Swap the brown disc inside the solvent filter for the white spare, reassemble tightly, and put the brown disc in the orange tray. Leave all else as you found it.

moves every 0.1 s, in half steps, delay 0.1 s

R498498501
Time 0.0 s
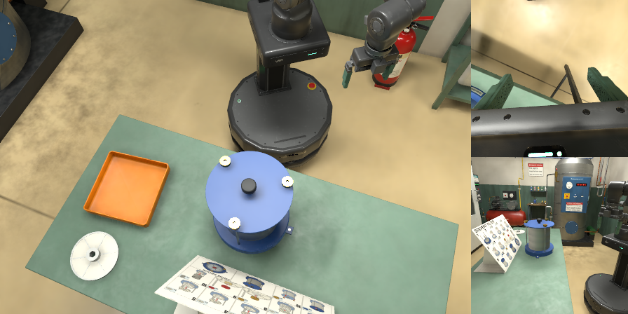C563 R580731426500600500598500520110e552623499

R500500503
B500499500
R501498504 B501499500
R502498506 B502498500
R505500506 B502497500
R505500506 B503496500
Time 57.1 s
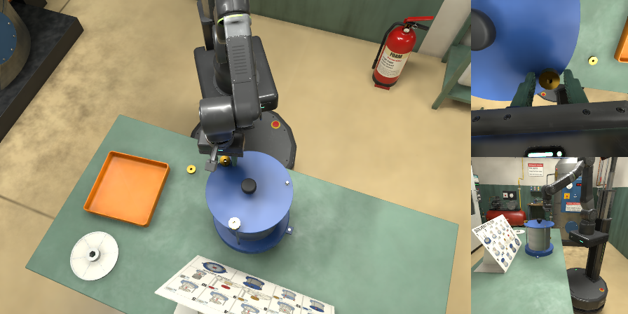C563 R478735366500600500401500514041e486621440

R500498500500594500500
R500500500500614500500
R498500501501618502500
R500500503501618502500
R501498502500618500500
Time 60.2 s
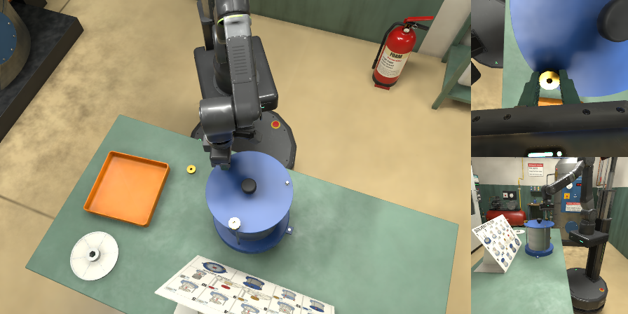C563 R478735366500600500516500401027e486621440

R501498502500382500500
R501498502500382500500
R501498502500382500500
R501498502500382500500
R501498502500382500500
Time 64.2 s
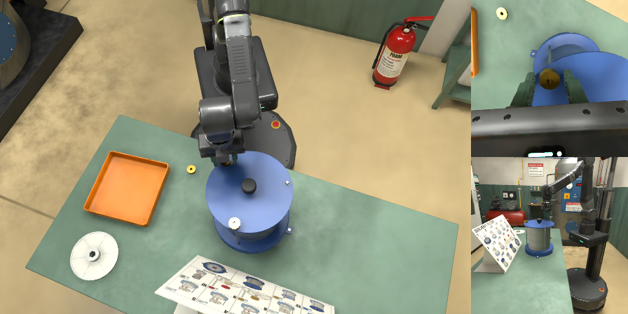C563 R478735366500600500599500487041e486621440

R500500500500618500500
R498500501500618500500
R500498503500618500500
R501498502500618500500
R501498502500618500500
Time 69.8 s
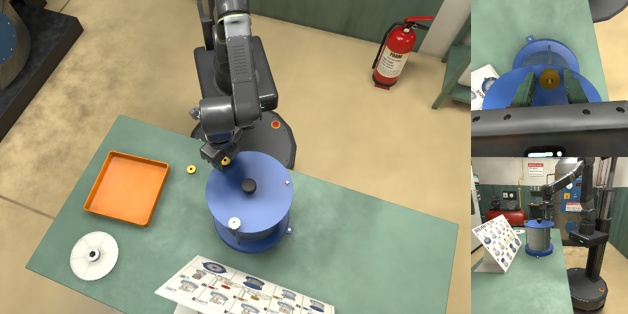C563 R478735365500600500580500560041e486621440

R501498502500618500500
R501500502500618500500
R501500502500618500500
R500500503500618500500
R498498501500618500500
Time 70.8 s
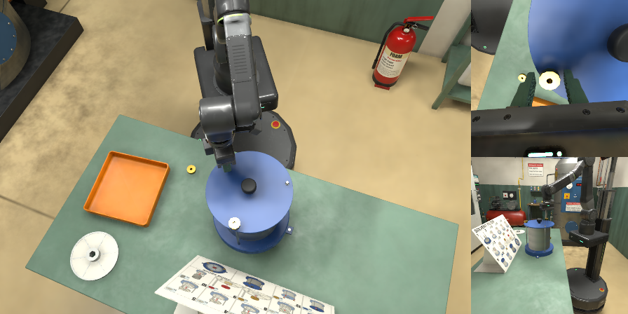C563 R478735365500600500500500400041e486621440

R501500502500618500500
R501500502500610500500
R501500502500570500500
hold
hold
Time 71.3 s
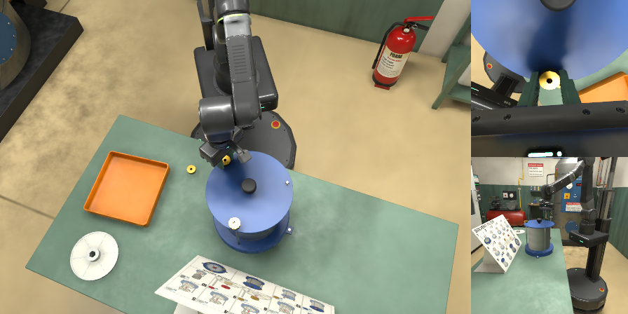C563 R478735366500600500431500427027e486621440

hold
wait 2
R501498502500452500500
R501498502500402500500
R501498502500382500500
R501498502500382500500
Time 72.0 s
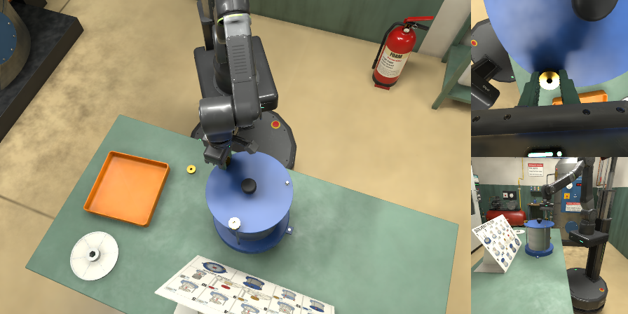C563 R478735366500600500483500402027e486621440

R501498502500382500500
R501496502500382500500
R501496502500382500500
R501496502500382500500
R501496502500382500500
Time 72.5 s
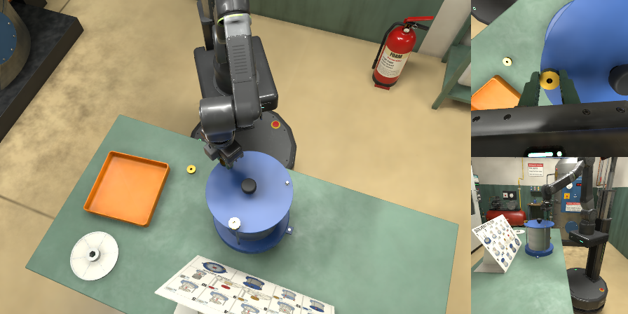C563 R478735366500600500580500441027e486621440

R501496502500382500500
R501496502500382500500
R501496502500380500500
R501496502500380500500
R501494502502382499500
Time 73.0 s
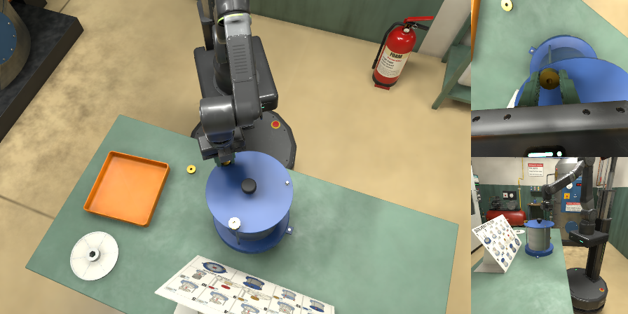C563 R478735366500600500589500546027e487621440

R501494502502382499500
R501494502500382500500
R501494502500382500500
R501494502502382499500
R501494502502382499500
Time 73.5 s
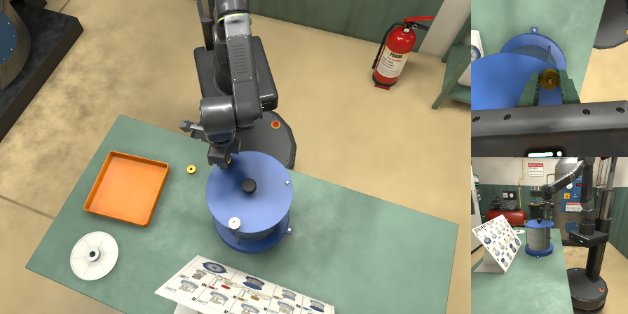C563 R478734366500600500498500600027e487621440

R501494502500382500500
R501494502500382500500
R501494502502382499500
R501492502502382499500
R501492502500390500500
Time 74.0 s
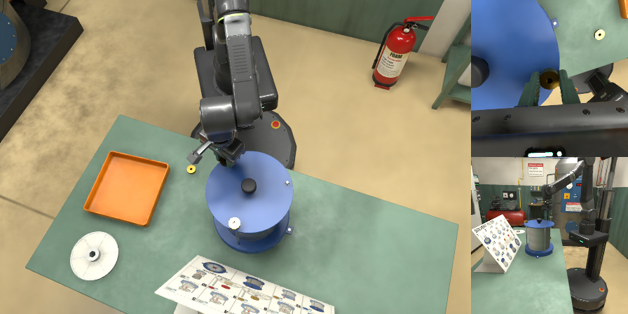C563 R478734365500600500410500543027e486621440

R500498503500430500500
R500500503500474500500
hold
hold
R498474501
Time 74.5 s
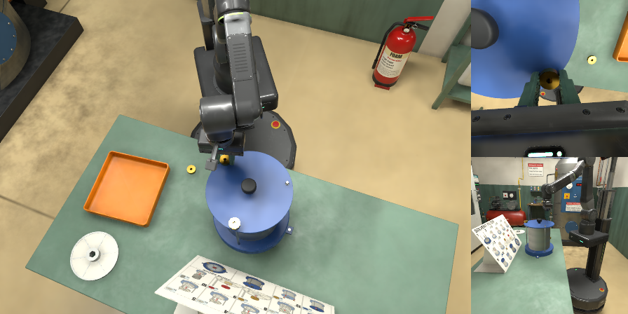C563 R478734366500600500401500513027e486621441

R495454504500506500500
R482468519500536500500
R464498532500568500500
R449530542500590500500
R442554546500600500500
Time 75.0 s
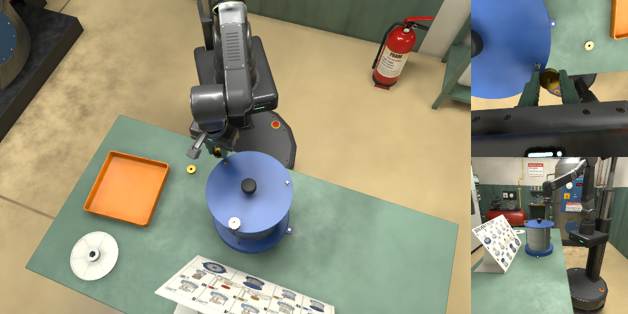C563 R471730371500600500416500554027e484620447

R442566549500604500500
R442566549501606502500
R442564549501606502500
R442562549501604502500
R442562549500604503500
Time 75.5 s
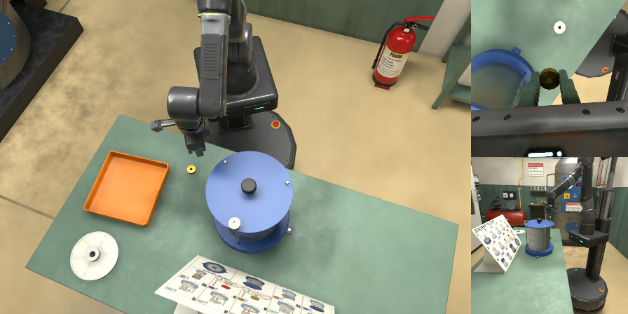C563 R455748384501600500500500600027e480621441

R442564549500604503500
R444564548500606500500
R442564546500606500500
R441564548501604502500
R442564549501604502500
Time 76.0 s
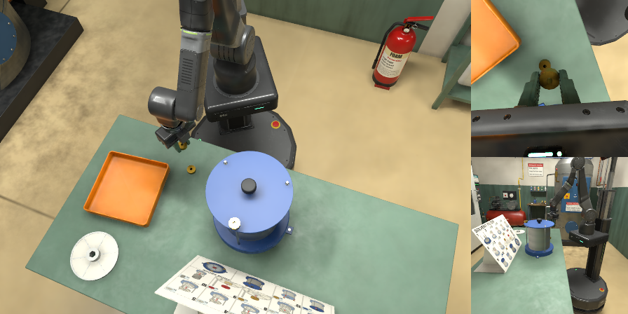C563 R438766397501600500584499555027e468626428

R442564549501604502500
R444564548501602502500
R450564540501592502500
R460562533501574502500
R477550520500542503500
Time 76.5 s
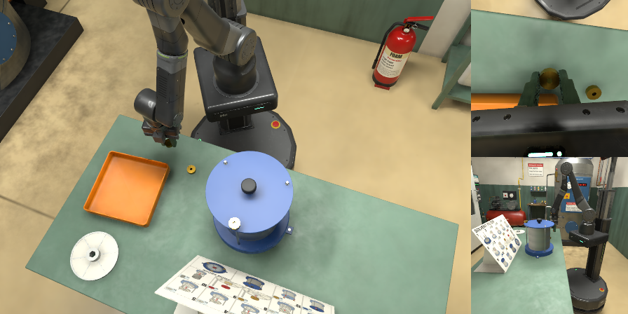C563 R424784408501600500596499470027e449637416

R493538508498516501500
R501530502
R502526499
R502516499
hold
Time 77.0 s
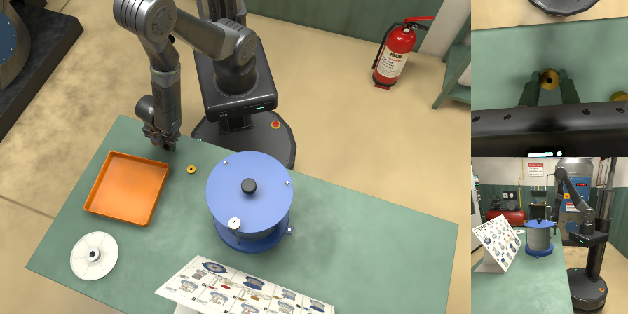C563 R423792409500600500593500464027e443643409

hold
R501500502500498500520
hold
hold
hold
hold
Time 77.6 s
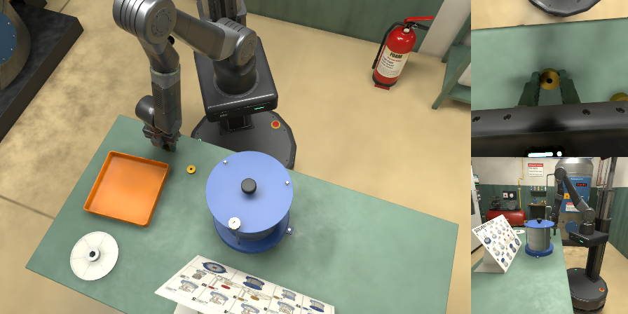C563 R423793409500600500593500464044e443644409

hold
R503484500500502500500
R503462500500504500500
R501430502500516500500
R501400502500536500500
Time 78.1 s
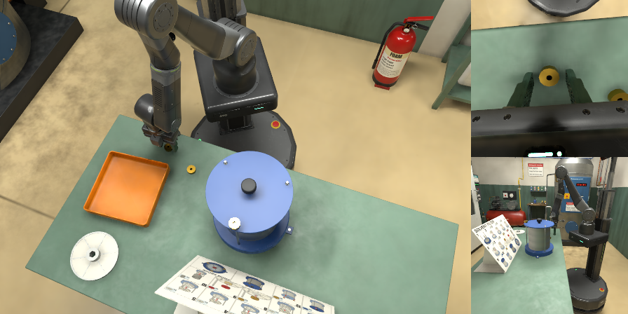C563 R423787409500600500592500462047e448637416

R506382495500552500500
R515380481500560500500
R530392457500562500500
R548412434502562499500
R561432416502560499500
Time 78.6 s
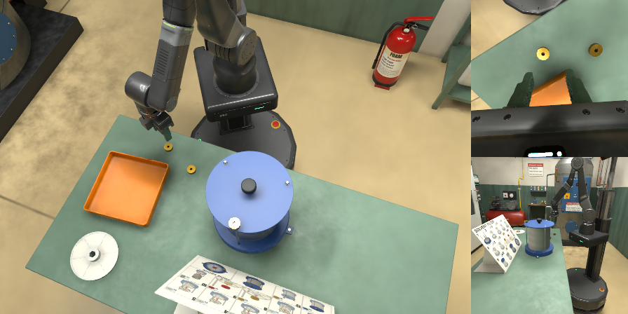C563 R428757403500600499562500421047e469623439

R566444405500558500500
R569450402500556500500
R569450402499556498500
R568452401499556498500
R569452402499556498500
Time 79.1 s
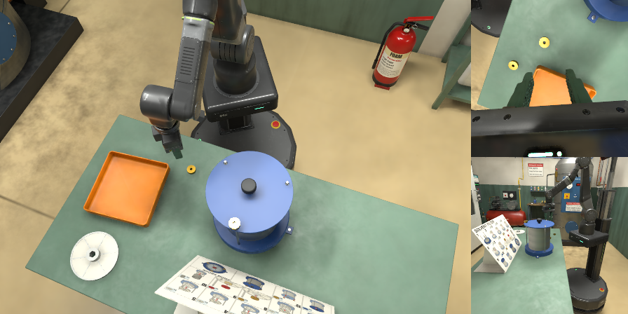C563 R445742377499600500513500401047e478622438

R569452402499554498500
R569450402499554498500
R569450402499556498500
R569450402499556498500
R567452403500556500500
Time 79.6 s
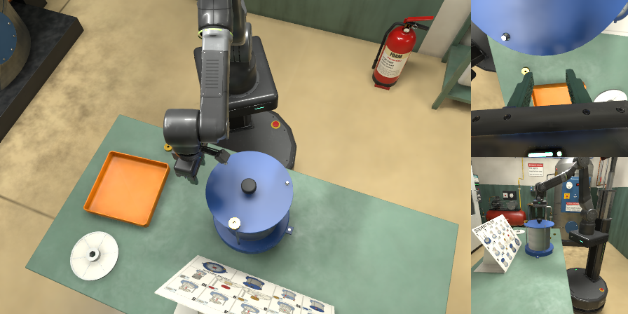C563 R464728351500600500461500408047e483625428

R567452403500556500500
R568456405499558498500
R567466406499562498500
R551502426498562501500
R528554461498556501500
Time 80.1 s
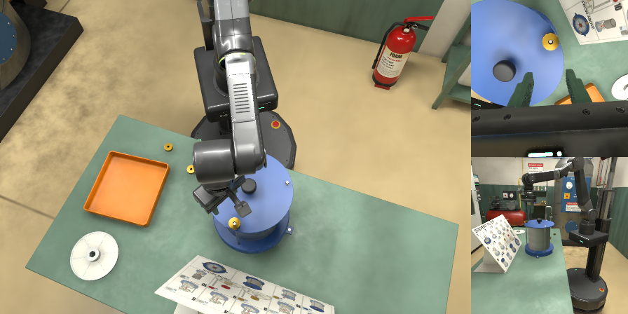C563 R482718325500600500418500442047e490633412

R510576490499542498500
R500562500499522498500
R500544503
R500534503
R500524503498500501467
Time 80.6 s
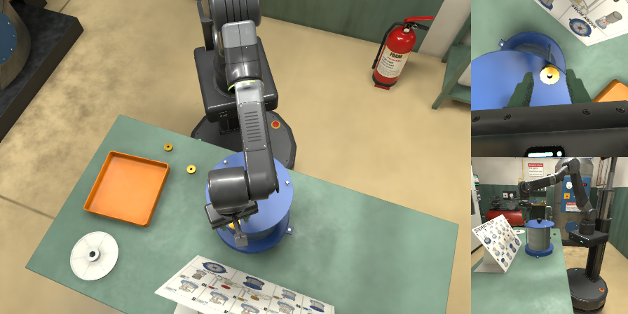C563 R484733322500600501406500465047e491637405

hold
R500500503
hold
hold
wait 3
R500498503499450498500
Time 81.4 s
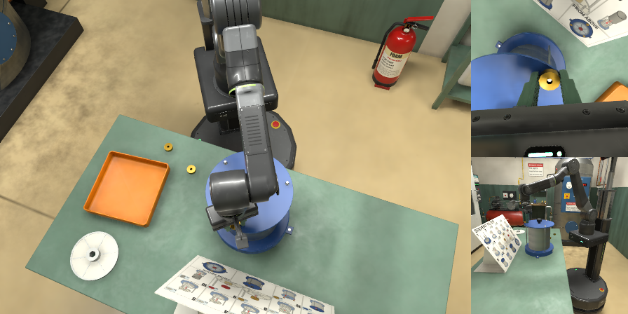C563 R484736322499600500406499465029e491637405

R500498503500402500500
R500498503502384499500
R500498503502382499500
R500498503500380500500
R500498503500380500500
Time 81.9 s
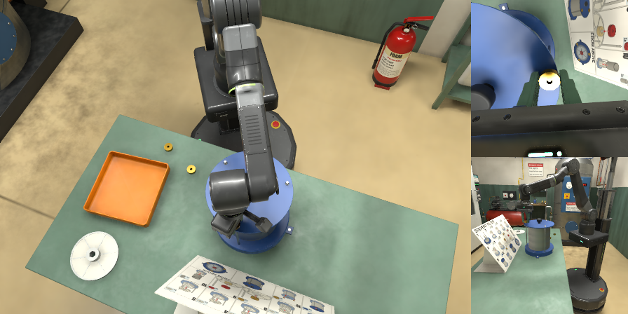C563 R484736322500600500471499404029e491637406

R498498501502382499500
R498498501500382500500
R500498500500382500500
R500498500500382500500
R500498500500380500500
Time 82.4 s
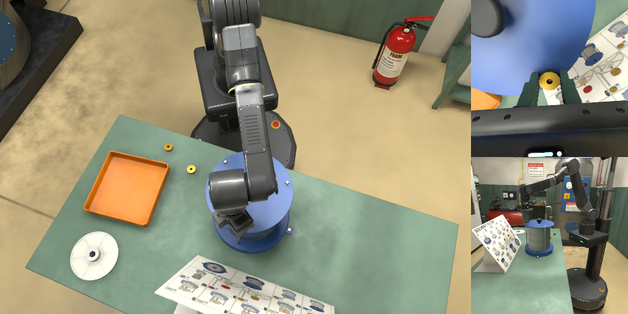C563 R484736322500600500573500432029e491637405

R500498500500380500500
R500498500500382500500
R500498500500382500500
R502498499500380500500
R502498499499380498500
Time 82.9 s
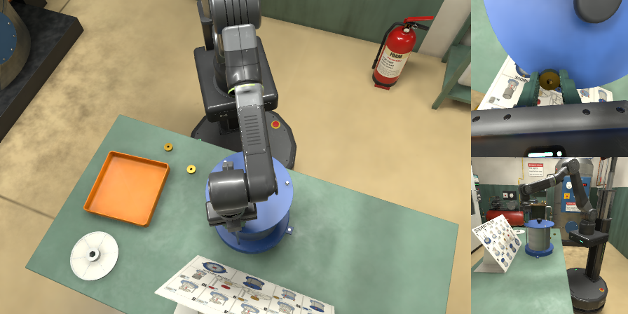C563 R484736322500600501593500536029e491637405

R502498499499382498500
R502498499499382498500
R503498500499380498500
R503498500499380498500
R503498500500382500500
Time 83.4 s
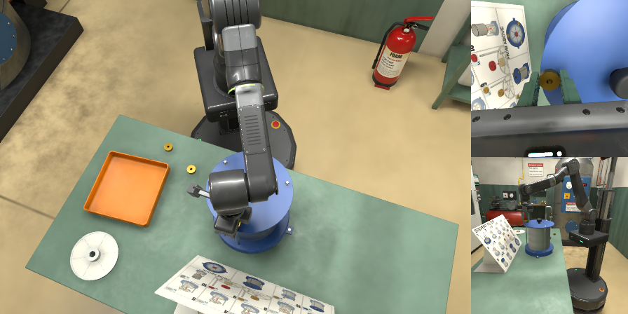C563 R484736322500600500508500600029e491637405

R503498500500382500500
R503498500502380499500
R502498503502380499500
R502498503500382500500
R502498503500390500514
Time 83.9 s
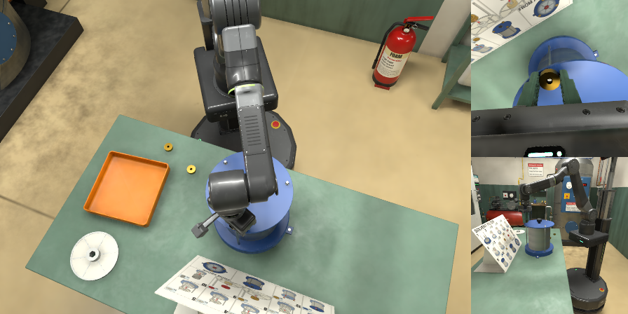C563 R484735322500600500414500551029e491637405

R502498503500430500512
hold
hold
R501498502500500500500
hold
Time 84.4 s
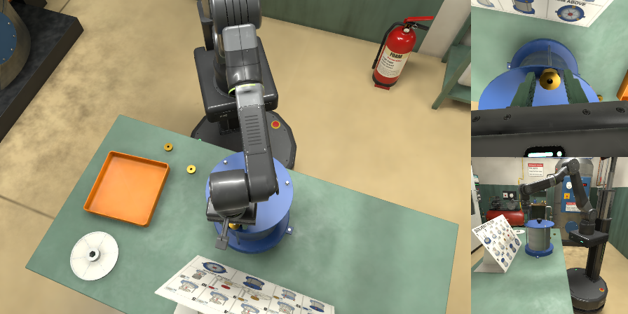C563 R484735322500600500401500512041e491637405

R500500503500508500500
R500500503500550500500
R500498503500594500500
R500498503500614500500
R500498503498618501500
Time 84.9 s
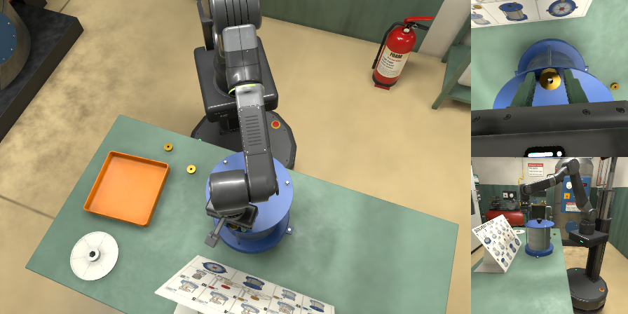C563 R484735322500600501417500555041e491637405

R500498503498618501500
R501498502500618500500
R501498502500620500500
R498500501500620500500
R500498503500618500500
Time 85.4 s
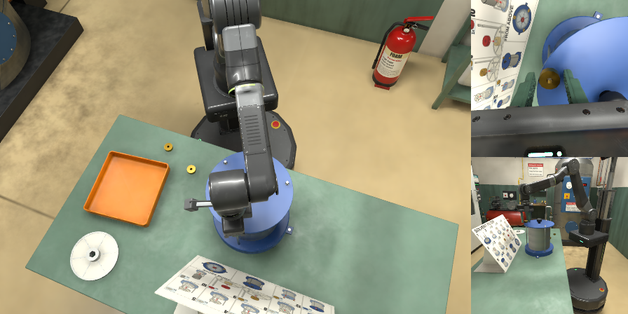C563 R484735322500600500513500599041e491637405

R500498503500618500500
R501498502500618500500
R501500502500618500500
R501500502500618500500
R500498503500618500500
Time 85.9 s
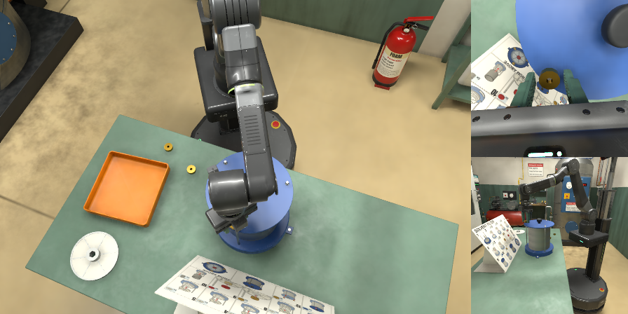C563 R484736322500600500595500532041e491637405

R500498503500618500500
R500498503500618500500
R501498502500618500500
R501498502500618500500
R500498503500618500500
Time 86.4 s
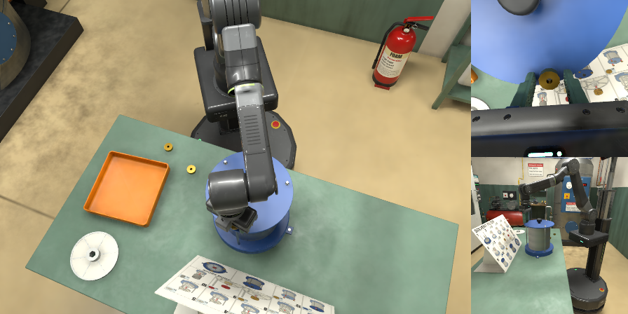C563 R484735322500600500571500429041e491637405

R500500503500618500475
R498500501500618500500
R500498500500610500500
R501498502500568500500
R500498503498524501500
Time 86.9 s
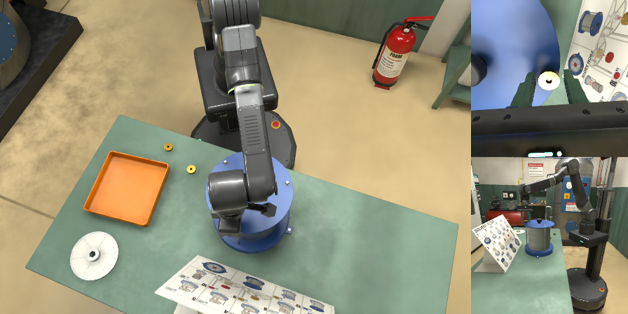C563 R484735322500600500474500403031e491637405

R501498502498504501500
hold
hold
hold
R501498502500450500500
R501498502500400500500
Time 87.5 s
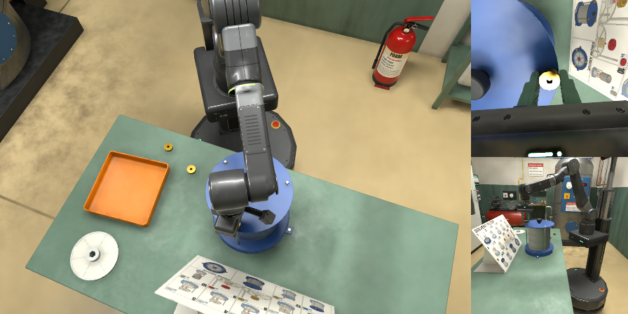C563 R484735322500600500474500403028e491637405

R501498502500384500500
R501498502500382500500
R501498502500382500500
R501498502500382500500
R501498502500382500500
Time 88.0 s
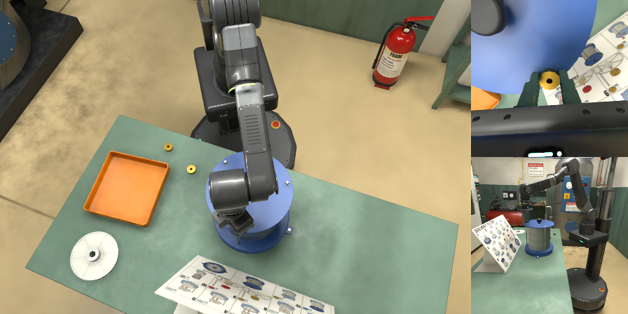C563 R484735322500600500574500433028e491637406

R501498502500382500500
R501498502502382499500
R501498502502382499500
R501498502500380500500
R501498502499380498500
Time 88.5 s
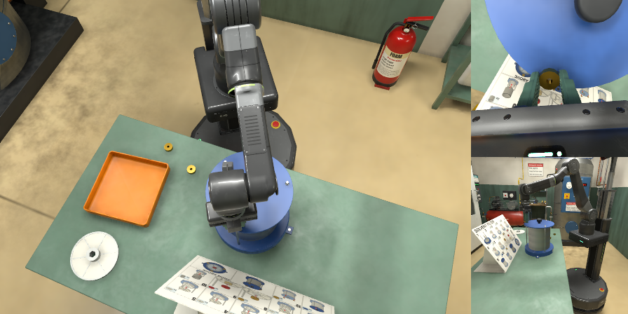C563 R484735322500600501593500537028e491637405

R501498502499382498500
R501498502500382500500
R501498502500382500500
R501498502500382500500
R500498503500382500500
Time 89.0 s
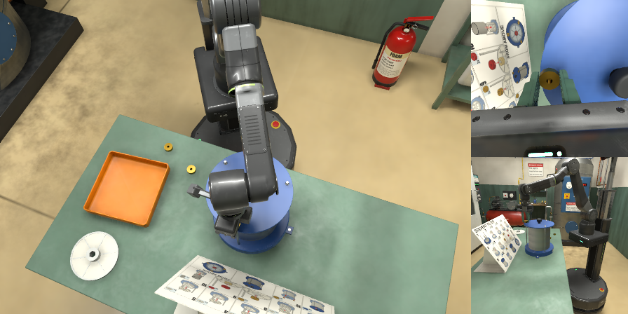C563 R484735322500600500508500600028e491637405

R498498501500382500500
R498498501500382500500
R500498500500382500500
R500498500500382500500
R500498500500390500514
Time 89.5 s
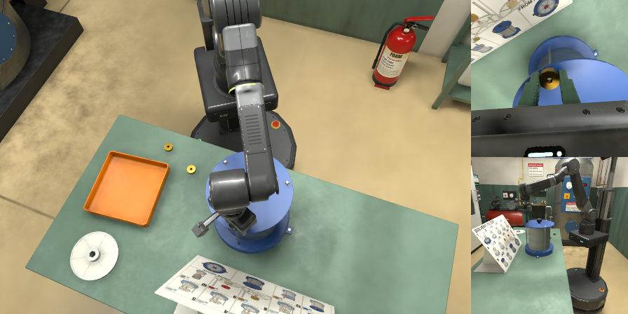C563 R484735322500600500414500552027e491637405

R500498500500430500500
R500498500500474500500
hold
hold
hold
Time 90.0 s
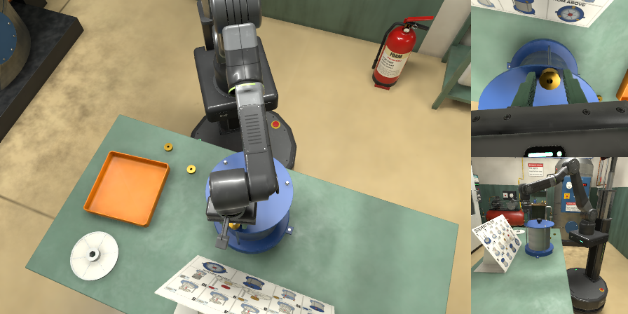C563 R484735321499600500401499511041e491637405

R501498504500510500500
R500498503500550500500
R500500503500594500500
R500500503500614500500
R500498503500618500500
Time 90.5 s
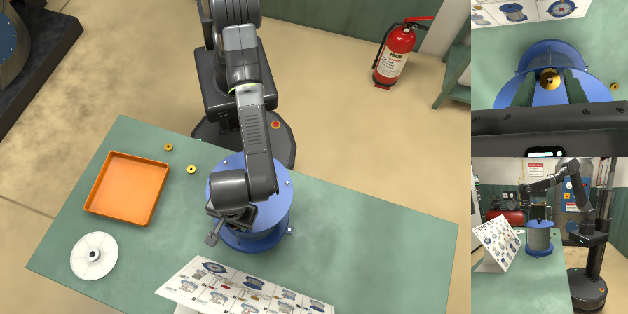C563 R484735322500600500417500556041e491637405

R501498502500618500500
R501498502500618500500
R501498502498618501500
R500498503498618501500
R500498503500618500500
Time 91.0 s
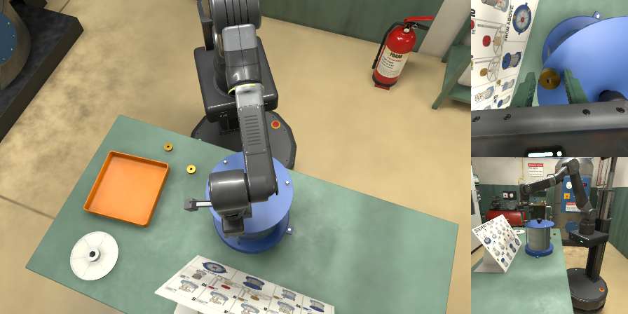C563 R484735322500600500513500599041e491637406

R500500503500618500500
R501500502500618500500
R501498502500618500500
R498498501500618500500
R498498501500618500500
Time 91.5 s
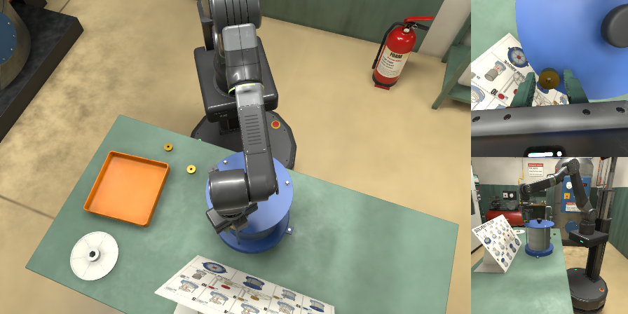C563 R484735322500600500595500532041e491637405

R500498503500618500500
R501498502500618500500
R501500502500618500500
R500500503500618500500
R500498503498618501500
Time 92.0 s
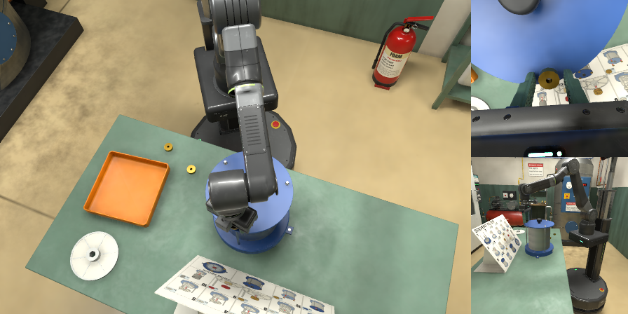C563 R484735322500600500571500429041e491637405

R500498503498618501475
R501498502500618500500
R501498502500610500500
R501498502500570500500
hold
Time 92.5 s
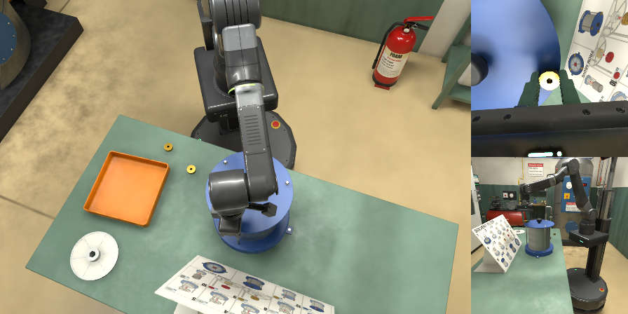C563 R484735322500600500475500403027e491637405

hold
hold
hold
hold
R501498502499452498500
R501498502499402498500
